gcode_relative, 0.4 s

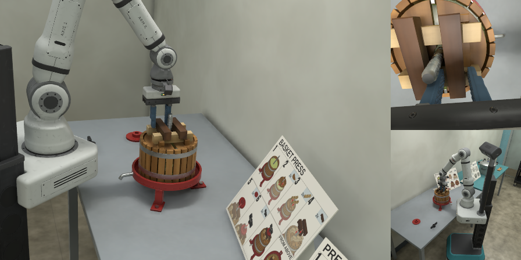R 344 -196 987, 0 -1 -100, -82 57 -1, 34. Base. Camera -878 -1115 1629, 77 50 -39, 57 -82 8

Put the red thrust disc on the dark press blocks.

G91 G1 X1.0 Y1.1 Z27.7 A0.0 B0.0 C0.0 S74.2
